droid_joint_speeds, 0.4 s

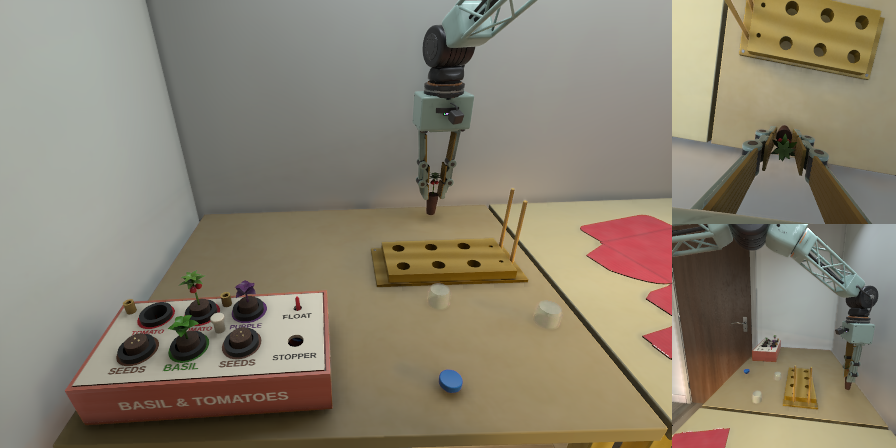R joints 72 70 51 0 59 15, 356 -1002 88, 0 0 -100, 100 4 0, 33. Torso joints 221. Base. Camera 606 -108 487, 1 -88 -48, -100 1 -4

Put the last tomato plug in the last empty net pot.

[-0.18, -0.19, 0.27, -0.01, -0.07, -0.03, 0.82, 0.000, 0.000, 0.000, 0.000]
